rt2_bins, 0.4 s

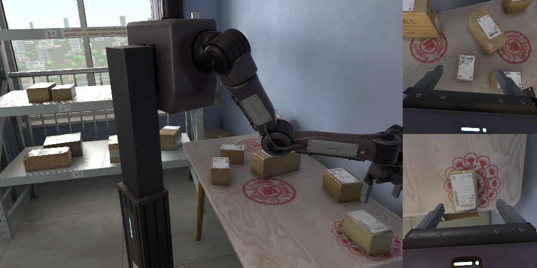R 452 -531 182, 6 12 -99, 91 -42 0, 108. L 516 290 319, 40 -42 -82, -73 -68 0, 110. Base. Camera -496 -836 704, 58 75 -34, 78 -62 -3

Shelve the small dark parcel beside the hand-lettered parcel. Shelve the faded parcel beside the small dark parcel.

0 121 131 111 126 128 126 4 132 130 58 128 129 126 0 128 128 128
